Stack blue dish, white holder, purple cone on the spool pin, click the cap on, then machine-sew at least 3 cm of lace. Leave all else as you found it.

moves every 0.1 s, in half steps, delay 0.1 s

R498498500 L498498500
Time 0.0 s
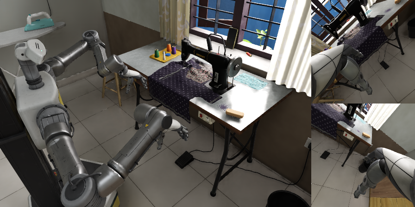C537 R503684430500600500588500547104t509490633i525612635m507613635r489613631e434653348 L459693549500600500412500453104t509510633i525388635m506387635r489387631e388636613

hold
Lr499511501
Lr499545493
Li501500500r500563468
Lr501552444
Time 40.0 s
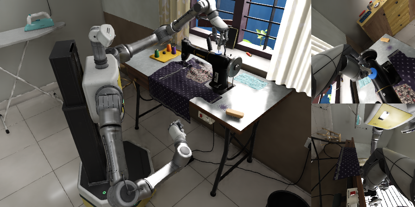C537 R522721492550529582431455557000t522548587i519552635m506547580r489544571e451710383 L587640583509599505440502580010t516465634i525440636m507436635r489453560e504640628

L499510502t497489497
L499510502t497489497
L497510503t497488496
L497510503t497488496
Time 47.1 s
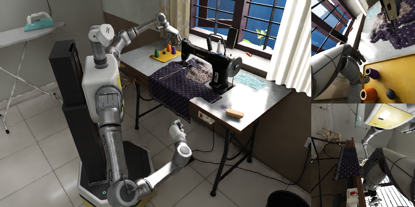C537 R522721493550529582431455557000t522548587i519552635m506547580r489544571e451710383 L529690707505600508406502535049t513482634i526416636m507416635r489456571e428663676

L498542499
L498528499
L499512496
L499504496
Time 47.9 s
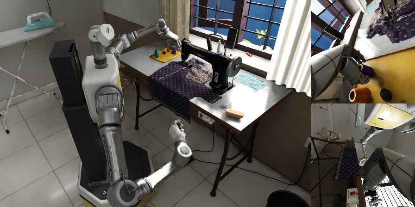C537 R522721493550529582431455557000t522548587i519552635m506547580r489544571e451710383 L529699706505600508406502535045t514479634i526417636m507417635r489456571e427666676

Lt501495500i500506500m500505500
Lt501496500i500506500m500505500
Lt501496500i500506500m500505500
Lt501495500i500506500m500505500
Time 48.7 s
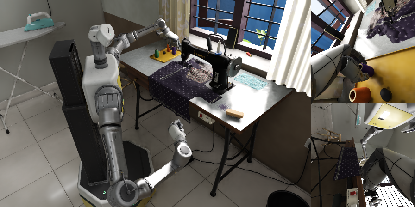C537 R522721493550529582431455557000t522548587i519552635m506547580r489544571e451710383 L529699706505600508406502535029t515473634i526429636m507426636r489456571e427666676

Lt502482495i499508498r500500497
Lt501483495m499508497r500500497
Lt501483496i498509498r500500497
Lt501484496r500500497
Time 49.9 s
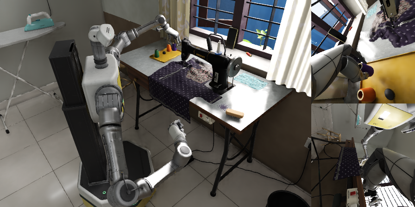C537 R522721493550529582431456557000t522548587i519552635m506547580r489544571e451710383 L529685707505599509406502535026t515470634i525428636m506427635r489454561e430659676

L493396465500504500500t500484495
L489404445500508500500t500484495
L485414430500512500500t500483496e494458499
L485418423500514500500t500483496e493462498
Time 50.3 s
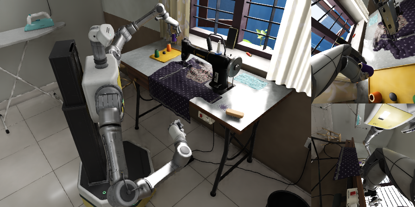C537 R522721493550529582431455557000t522548587i519552635m506547580r489544571e451710383 L528667700506599509408502538026t515470634i525428636m506427635r489454560e430653676

L485418423500512500500t500483496e503468497
L485418423500512500500t500483495e509476496
L485420421498514500500t500483495
L487420421498514500500t500483495
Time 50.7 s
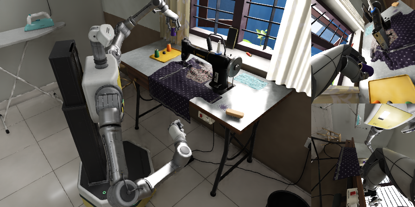C537 R522721493550529582431455557000t522548587i519552635m506547580r489544571e451710383 L525649684506599509411501546026t515470634i525428636m506427635r489454560e429645676

L489420420498512500500t500484495
L498426416498514500500t500484495
L507434412498514500500t500484495
L521446408498514500500t499483495
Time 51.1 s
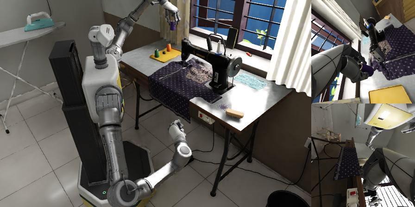C537 R522721493550529582431456557000t522548587i519552635m506547580r489544571e451710383 L523633666507599508417501555026t515470634i525428636m506427635r489454560e436640674

L533458406500514498500t499484496
L547472404500514498500t499484496
L555482406498514500500t499484496
L560492409498514500500t499483495
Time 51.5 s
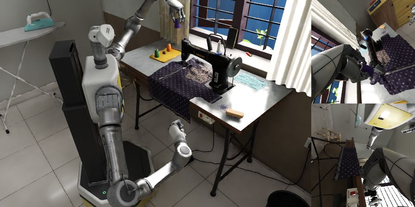C537 R522721493550529582431455557000t522548587i519552635m506547580r489544571e451710383 L531624646508599507423502563026t515470634i525428635m506427635r489454560e452638670

L563498413500512498500t499483495
L563498413500512498500t499483495
L563498413500512498500t499483495
L563500413500512498500t499483495
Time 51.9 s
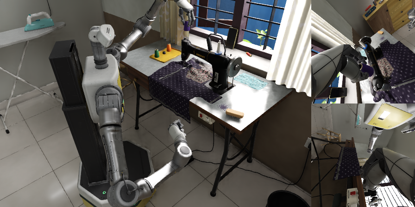C537 R522721493550529582431455557000t522548587i519552635m506547580r489544571e451710383 L547623625508600506430501571026t515470634i525428636m506427635r489454560e474636658

L563500413500512498500t499483495
L565498414500512498500t499483495
L567498414500512498500t498483495
L570498417500510498500t498483495
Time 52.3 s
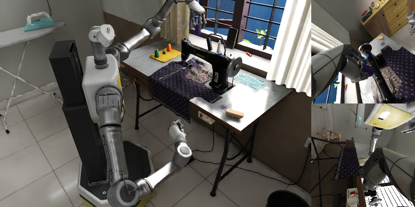C537 R522721493550529582431455557000t522548587i519552635m506547580r489544571e451710383 L562623606508600505437501578026t515470634i525428636m506427635r489454560e490634645

L572498423500506498500t498483495
L576498430500504498500t498483495
L575498436t498483495
L560498450t498483495
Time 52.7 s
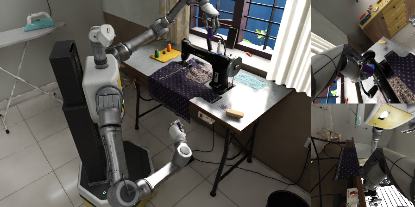C537 R522721492550529582431455557000t522548587i519552635m506547580r489544571e451710383 L577623591508600505441501580026t515470634i525428636m506427635r489454560e499631632

L542498469t498483495m501507498
L520498489t498483495
L504500499t498483495
Lt498483495
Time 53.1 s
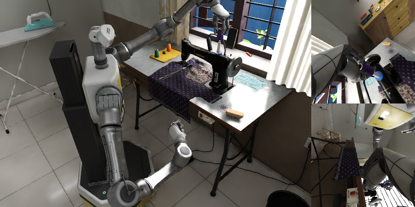C537 R522721492550529582431455557000t522548587i519552635m506547580r489544571e451710383 L587623583509600505441501580026t515470634i525428636m507427635r489454560e505627621

Lt498483495
Lt498483495
Lt497483495
Lt497483495
Lt497483495
Lt497483495
Lt497483495
Lt497483495m499508498
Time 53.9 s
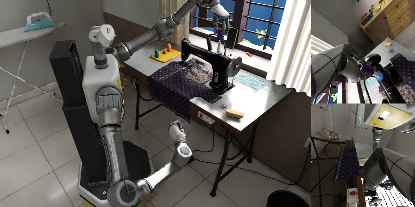C537 R522721492550529582431455557000t522548587i519552635m506547580r489544571e451710383 L587623583509599505441502580026t515470634i525428636m507427635r489454560e505627621

Lt497484495i499508498
L497498505t497483495
Lt497483495
L495500505t497483495
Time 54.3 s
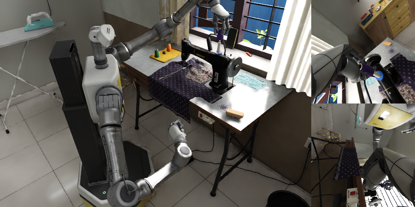C537 R522721492550529582431455557000t522548587i519552635m506547580r489544571e451710383 L587623584509599505441502580026t515470634i526428636m507427636r489454560e504627621

Lt497484495
Lt497484495
L498498500t497484495
L498504500t497483495
